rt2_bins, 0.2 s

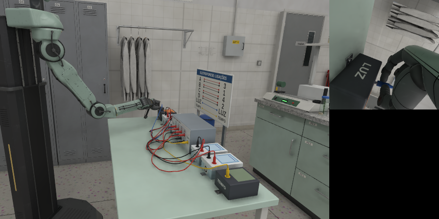R 534 661 89, 75 58 -32, -60 80 4, 0, tips 20 43 129, 29 66 132, 8 55 75, -13 52 68. Base. Camera 873 -1023 528, -18 95 -25, 98 20 3

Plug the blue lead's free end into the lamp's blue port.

0 129 128 128 128 128 128 255 128 130 127 128 127 127 128 128 128 128 128 128 128 128 128
